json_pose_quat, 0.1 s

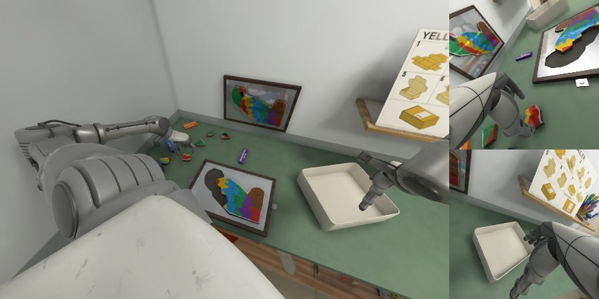R 562 -27 304, 0 0 -100, 100 0 0, 104, tips 9 -10 133, 25 112 135, 7 113 135, -11 113 131. L 322 652 57, 0 0 -100, -91 41 0, 40, tips 12 -12 134, 16 -89 135, 7 -47 81, -11 -43 72. Base. Head 50 47. Camera 105 63 719, 44 52 -73, 77 -64 0
{"right": {"position": [0.562, -0.027, 0.304], "rotation": [0.001, -0.707, -0.707, 0.001], "gripper": 0.104, "thumb": [0.009, -0.010, 0.133], "index": [0.025, 0.112, 0.135], "middle": [0.007, 0.113, 0.135], "ring": [-0.011, 0.113, 0.131]}, "left": {"position": [0.322, 0.652, 0.057], "rotation": [0.000, -0.542, 0.840, 0.000], "gripper": 0.040, "thumb": [0.012, -0.012, 0.134], "index": [0.016, -0.089, 0.135], "middle": [0.007, -0.047, 0.081], "ring": [-0.011, -0.043, 0.072]}, "base": [0.000, 0.000, 0.000], "head": [0.872, 0.821]}

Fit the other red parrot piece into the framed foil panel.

{"right": {"position": [0.562, -0.024, 0.305], "rotation": [0.000, -0.707, -0.707, 0.001]}, "left": {"position": [0.322, 0.653, 0.056], "rotation": [0.000, -0.542, 0.840, -0.002], "ring": [-0.011, -0.043, 0.071]}}
